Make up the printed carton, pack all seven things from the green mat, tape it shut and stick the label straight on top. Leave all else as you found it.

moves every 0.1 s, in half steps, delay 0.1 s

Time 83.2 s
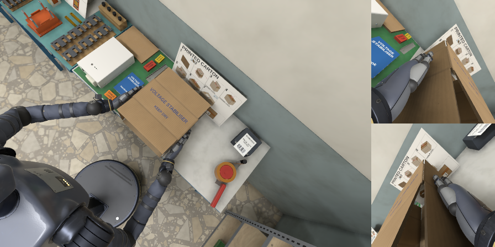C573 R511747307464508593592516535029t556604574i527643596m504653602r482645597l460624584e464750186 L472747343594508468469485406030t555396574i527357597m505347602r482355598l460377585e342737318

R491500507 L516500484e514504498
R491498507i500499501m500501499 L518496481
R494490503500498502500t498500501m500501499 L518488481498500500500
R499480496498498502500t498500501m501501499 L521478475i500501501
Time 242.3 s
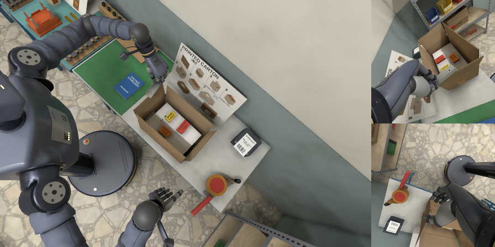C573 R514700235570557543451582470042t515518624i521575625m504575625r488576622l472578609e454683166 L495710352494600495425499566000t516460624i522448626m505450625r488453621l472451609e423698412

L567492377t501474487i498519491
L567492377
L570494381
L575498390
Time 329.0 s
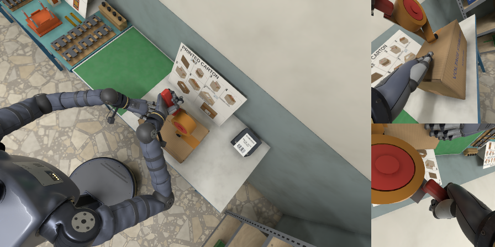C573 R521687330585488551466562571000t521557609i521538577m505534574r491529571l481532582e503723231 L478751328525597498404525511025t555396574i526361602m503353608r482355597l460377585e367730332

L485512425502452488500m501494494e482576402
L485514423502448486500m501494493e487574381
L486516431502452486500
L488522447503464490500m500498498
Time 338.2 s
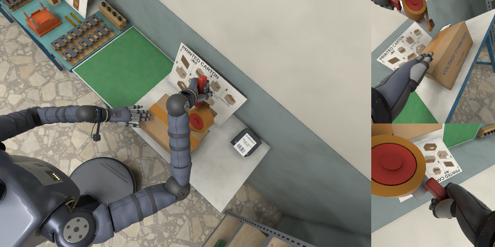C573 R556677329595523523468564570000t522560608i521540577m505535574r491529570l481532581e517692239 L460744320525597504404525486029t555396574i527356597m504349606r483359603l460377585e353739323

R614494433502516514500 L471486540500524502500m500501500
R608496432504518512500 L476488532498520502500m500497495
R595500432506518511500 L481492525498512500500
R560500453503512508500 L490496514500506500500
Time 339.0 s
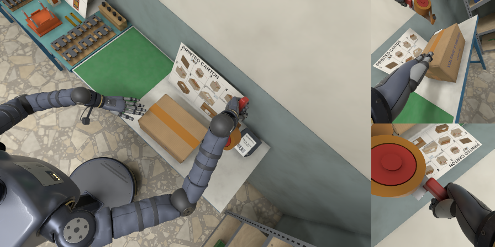C573 R583677312594532510472557578000t522560608i521540577m505535574r491529570l481532581e520689230 L455741328524597500403524501028t555396574i527356597m504350606r483358602l460377585e347733332

Lm500497496
R497498496 Lm500496495
R495496497 L498500498
hold
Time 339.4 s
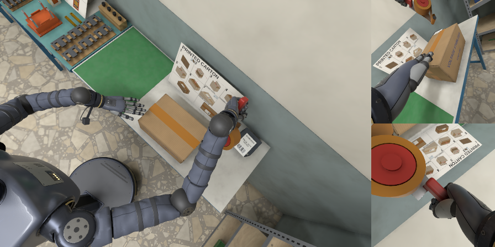C573 R582677311594532510472557578000t522560608i521540577m505535574r491529570l481532581e520689230 L455741328524597500403524501028t555396574i527356597m504350607r483358602l460377585e347733332

hold
hold
R498498498
R507502489501502504500
R532510457508514511500
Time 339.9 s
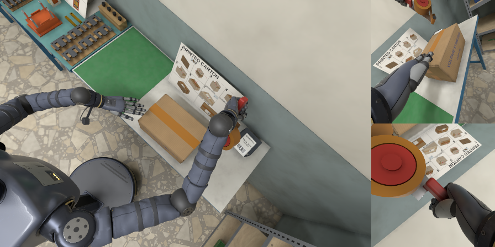C573 R582677311594532510472556578000t522560608i521540577m505535574r491529570l481532581e520689229 L454742328524597500403524501028t555396574i527356597m504350606r483358602l460377585e347733331

R554520424514526516500
R551532406521532517500
R534544400525536519500
R516552397531540520500
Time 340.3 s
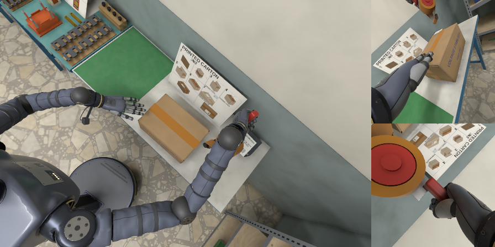C573 R591682297592540499481545587000t522560608i521540577m505535574r491529570l481532581e521692221 L454742328524597500403524501028t555396574i527356597m504350606r483358601l460377585e346733331

R503558393533544520500
R498562389535546521500e475538396
R496564387537548521500e468534400
R496564387538548523500e463530406
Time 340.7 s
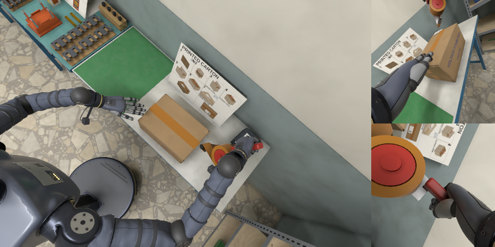C573 R593698270580556482511516598000t522560608i521540577m505535574r491529570l481532581e516702194 L454742328524597500403524501028t555396574i527356597m504350606r483358601l460377585e346733331

R496564389536548523500e456536419
R495564394536548523500e449554443
R490566400536548523500e444566463
R485568411534550524500e445568482
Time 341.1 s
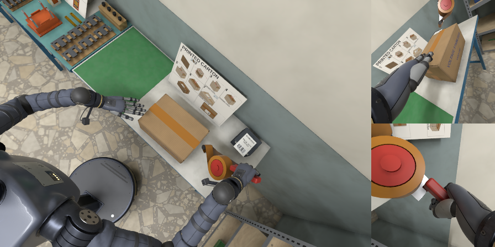C573 R592713246563574475544493590000t522560609i521539577m505535574r491529570l481532581e505713180 L454742328524597500403524501028t555396574i527356597m504350606r483358601l460377585e346733331

R478566428532552526500e451566499
R471566450532554526500e458562514
R463568469530556526500e461556524
R454568486526556527500
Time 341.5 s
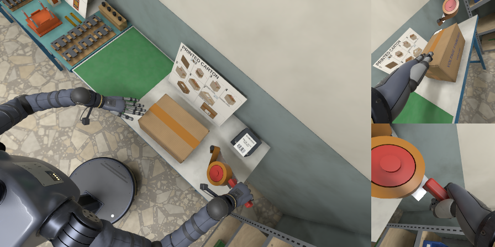C573 R587726232542587474572485567000t522560609i521539577m505535574r491530570l481532581e497723180 L454742328524597500403524501028t555396574i527356597m504350606r483358601l460377585e346733332

R449566497524556529500
R448566503526554529500
R448566501526554529500
R451568497526552527500
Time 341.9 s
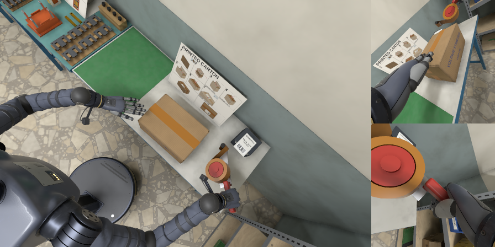C573 R574744229511598481597493524000t522560609i521539577m505535574r491530570l481532581e488736190 L454742328524597500403524501028t555396574i527356597m504350606r483358601l460377585e346733331

R454566490526552527500
R455568484526550527500
R457568480526548525500 Lr500501500
R458568476526548525500 Lm500501500r500497496
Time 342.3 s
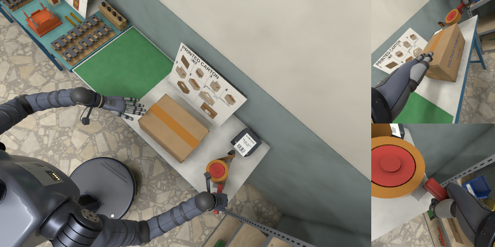C573 R565758228490599497599509489000t522560609i521540577m505535574r491530570l481532581e482741196 L454742328524597500403524501028t555396574i527356597m504350606r483358601l460377585e346733331

R462566475525546523500 Lm500497496
R467562478521540519500 Lm500496495
R471556482518532516500
R478548487514524510500
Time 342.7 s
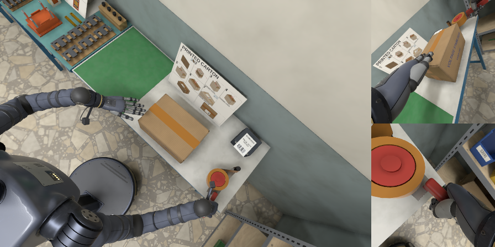C573 R556773223476595520587530460000t522560609i521540577m505535574r491530570l481532581e473747202 L454742328524597500403524501028t555396574i527356597m504351607r483358602l460377585e346733331

R487540492509514505500
R493532497504506501500
R498528498
R500520500
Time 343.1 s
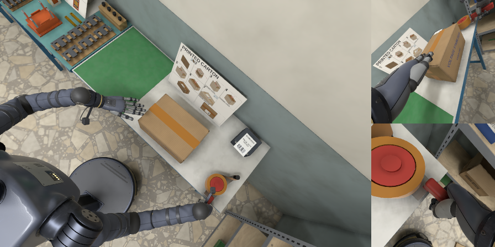C573 R553784222473592529579539452000t522560609i521540577m505535575r491530570l481532581e469749204 L454742328524597500403524501028t555396574i527356597m504350606r483358601l460377585e346733331

R498514500504500497500
R498508500m500501499
hold
hold
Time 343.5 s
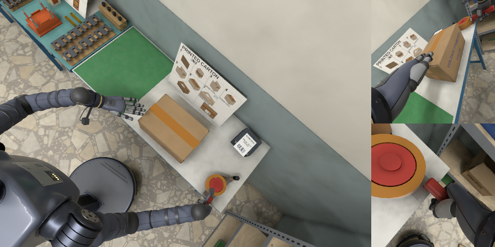C573 R553786222474591531579539452000t522560609i521539577m505535574r491530570l481532581e468749204 L454741328524597500403524501028t555396574i527356597m504350606r483358601l460377585e346733331

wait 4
L500500502
hold
hold
Rt504508495i499496501m500499504r500499504l501502505
Rt501479509i500500505m500503509r500502509l499505507
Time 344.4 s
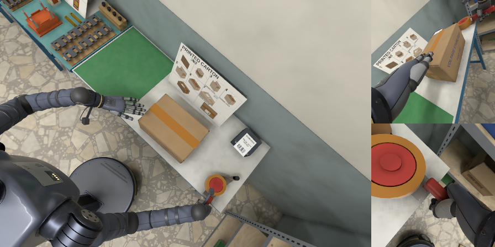C573 R553786222474591531579539452000t522560609i521539577m505535574r491530570l481532581e468749204 L454742328524597500403524501028t555396574i527356597m504350606r483358601l460377585e346733331

Rt502479507i501503507r499503509l498505507 Lr500501500
Rt500474509i501503508m500503509r498503509l498506507 Lr499497496
Rt499473506i501504508m500504509r498504509l498506507
Rt499468506i500505507m500505508r498505509l497507506
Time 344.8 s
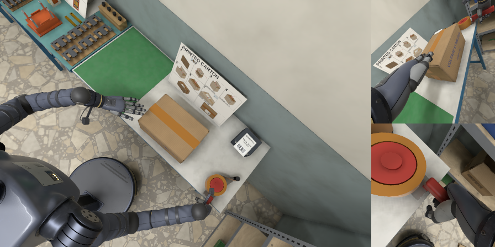C573 R553786222474591531579539452000t523530619i522542586m505538587r489532584l478540592e468749204 L454742328524597500403524501028t555396574i527356597m504350606r483359602l460377585e346733332

R500502500500500498500t500471503i499505507m500505508r500505509l495507506
Rt501482502i499506507m500506508r501506508l494507505 Lr500497496
Rt501491501i500506507m500506508r501506508l494507505
Ri500507507m499507508r500507508l494508504
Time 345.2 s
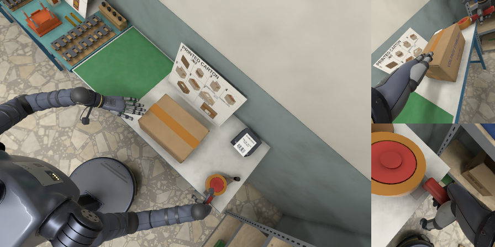C573 R553786222474592531579538452031t523502623i521549596m506546598r489540595l471550600e467749204 L454742328524597500403524501028t555396574i527356597m504350606r483358601l460377585e346733331

Rt501497501i500508506m499508507r500508508l495507503
Rt501499501i500508506m498508507r499508507l496505503
Rt501500500i500506505m500509507r500509507l498504502
Rt500499500i500503504m500509506r500509506l499503502 Lm500501500
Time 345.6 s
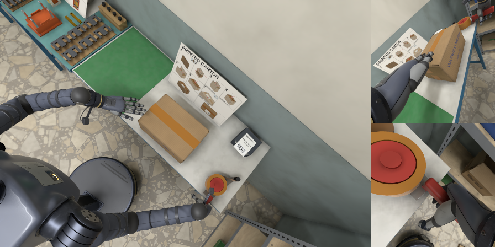C573 R553786222474592531579538452042t524500625i521558603m504555606r489548603l466557603e467749204 L454742328524597500403524501028t555396574i527356597m504350606r483358601l460377585e346733332

Rt500499500i500502504m501510506r500510506l499503502 Lm500497496
R502500502i500502503m500510505r500510505 Lm500496495
Ri500502503m500511505r500511505l500503502
Ri500502503m500511504r499511504l500503502
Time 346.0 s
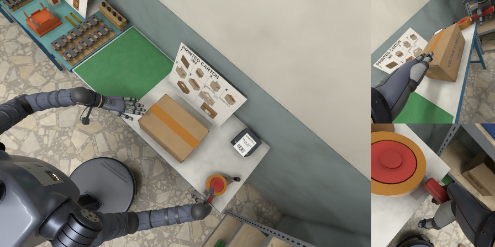C573 R553787222474592531579538452050t524499624i521561608m504567614r489561611l464560606e468749204 L454742328524597500403524501028t555396574i527356597m504350607r483358601l460377585e346733332

Ri500502503m500508504r499511504l500503502
Ri500502503m500506503r499511503l500503501
R502494498495502497500t491509500i500515515m500502508r499508507l508517502
R504484497489508491500t491513500
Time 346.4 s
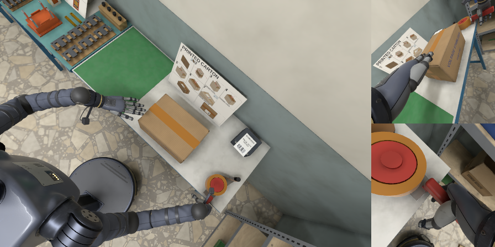C573 R553786222476592530579537451057t522501625i521568617m504578621r488577618l466569609e468749204 L454742328524597500403524501028t555396574i527356597m504350606r483358601l460377585e346733332

R506474499480514489500t493513500
R510466499476518485500t498504500i500500501r500500501
R512464498473520484500t500511499i499494499m500497499
R512466498473520484500t500504500i499500500m499500500
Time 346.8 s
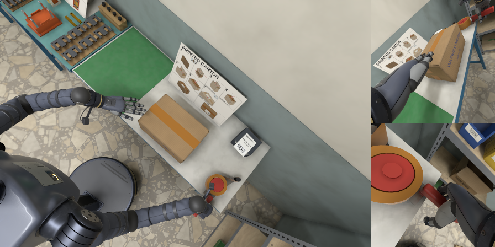C573 R556779221489598516575519437048t515513625i521575625m504577625r487578622l472580610e468749206 L454742328524597500403524501028t555396574i527356597m504350606r483358601l460377585e346733332

R512468498476518485500m500501500
R510470499478516487500
R506480499484510490500
R502492500493504495500
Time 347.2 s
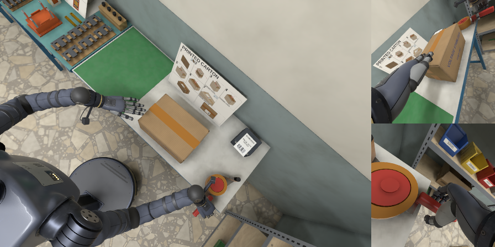C573 R558774220500600500568500427047t515516625i520577625m504578625r487578622l472580610e469749209 L454742328524597500403524501028t555396574i527356597m504350606r483358601l460377585e346733332

hold
hold
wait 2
R500502502
hold
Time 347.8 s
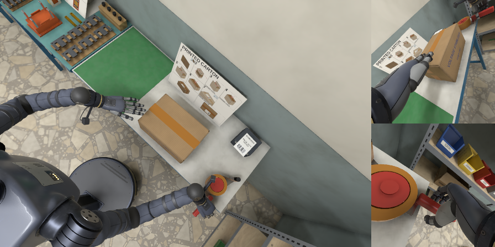C573 R558773220500600500568500426047t515516625i520577625m504578625r487578622l472580610e469749209 L454742328524597500403524501028t555396574i527356597m504350606r483358601l460377585e346733332

hold
hold
Rt500509500i501492500m500492500r500491500l500493500
R500502500t500512500i501488500m500488500r500488500l500490500
Rt500512500i500488500m500488500r500487500l500490500
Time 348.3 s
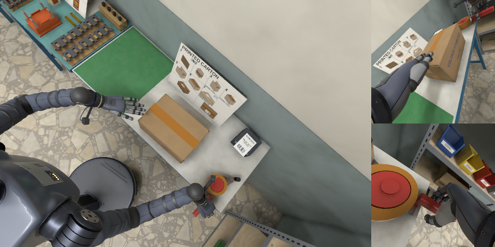C573 R558774220500600500568500426033t515523625i521570626m504571625r487571622l472574610e469749209 L454742328524597500403524501028t555396574i527356597m504350606r483358601l460377585e346733332

R500502500t500511500i500489500m500488500r500492500l500489500
R500502500t500507498i500496499m500498499r500494500
R500502500t501516494i499491497m500497498
R502504502t502525489i499488495m500496497r501495498
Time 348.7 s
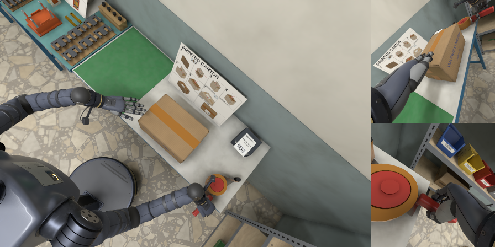C573 R558774220500600500568500426018t515530624i521563625m504564625r487563622l472563610e469749209 L454742328524597500403524501028t555396574i527356597m504350606r483358601l460377585e346733332

R509502507500498500500t503527489i499487495m500494498r501494498
R529502518500490500500t503527489i500486495m500494498
R549502531500484500500t504527489l501499499 Lm500501500
R558502538500480500500e546480508 Lm500497496
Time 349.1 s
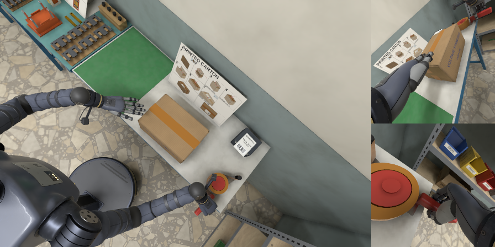C573 R564774223500600499572500431017t515532623i521563625m504563624r487562622l472563609e474747210 L454741328524597500403524501028t555396574i527356597m504351607r483358601l460377585e346733332

R558500540502480500500 Lm500496495
R556500537502480500500t503527489i499485495l500499500
R551500535500482500500
R538500527500486500500
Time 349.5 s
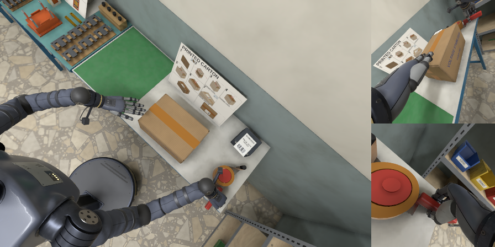C573 R575774231499600499582500443017t515531623i521563625m504563624r487562622l473562609e483742213 L454741328524597500403524501028t555396574i527356597m504350606r483358601l460377585e346733331

R525500517502492500500
R511500509
Lr500501500
Rt503526489i499486495m500495498l500499500 Lr500497496
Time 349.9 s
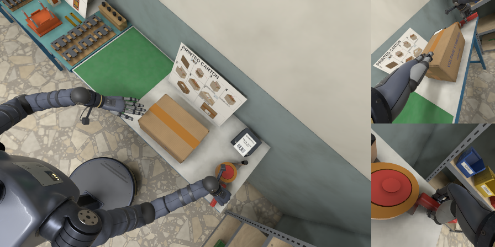C573 R579774234500600500584500446017t516531624i521563625m504563624r487562622l473562609e485741214 L454741328524597500403524501028t555396574i527356597m504350606r483359602l460377585e346733331

R500500500500500500500
Rt502520493i500490497m500497499r500496499
Rt500507498i500496499m500499499r500499500
Rt500499500i500501500m500501500r500501500l500501500
Rt500498500i500502500m500502500r500502500l500503500
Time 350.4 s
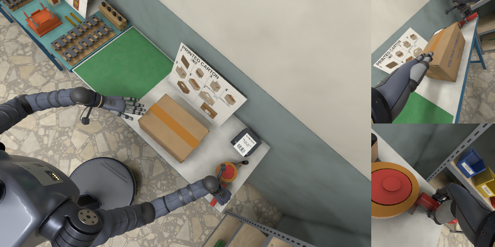C573 R579774234500600500584500446018t516530624i521563625m504563624r487562622l473561609e485741214 L454742328524597500403524501028t555396574i527356597m504350606r483358601l460377585e346733331

Rt500497500i500503500m500503500r500504500l500505500
Rt500496500i500504500m500504500r500505500l500505500
Rt499488500i500511500m500511500r501509500l499515500
Rr500510500l500513500
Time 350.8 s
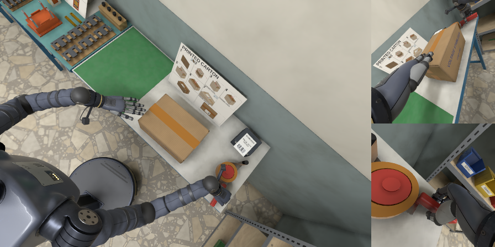C573 R579774234500600500584500446031t515524624i521570625m504570624r487569622l472570609e485741214 L454742328524597500403524501028t555396574i527356597m504350606r483358601l460377585e346733331

Rm500507500r500509499
Rm500503501
Rt500499501
R500496500
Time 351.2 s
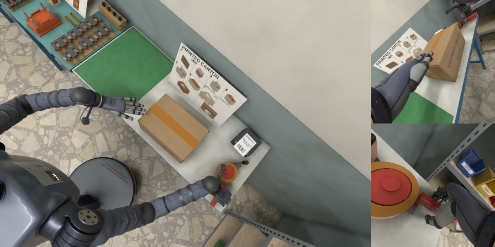C573 R579774233500600500584500446045t515517624i521576625m504577625r487577621l473579609e485741214 L454742328524597500403524501028t555396574i527356597m504350606r483358601l460377585e346733331

R500490500
R500472500
R500454502
R501444504500498498500
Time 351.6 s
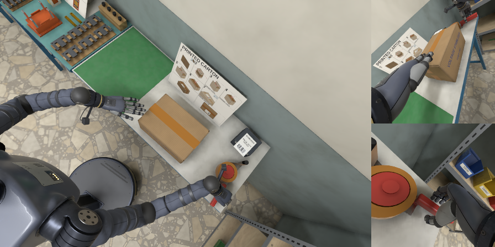C573 R579769234500600500584500446045t515517625i521576625m504577625r487577621l473579609e486740215 L454742328524597500403524501028t555396574i527356597m504350606r483358601l460377585e346733331

R501442508499494494500
R501446522498486488500
R503452536499478482500
R503462552498468472500
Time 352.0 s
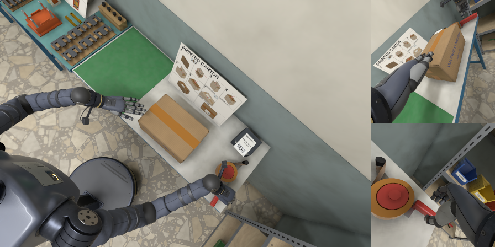C573 R580757238509600500589492454045t515517625i521576625m504577625r487577621l473579609e487740214 L454742328524597500403524501028t555396574i527356597m504350606r483358601l460377585e346733331

R505470566497460464500 Lr500501500
R506474574498454460500e479514467 Lr499497496
R507476576498452460500e482510460
R509478576498452458500 Lm500501500
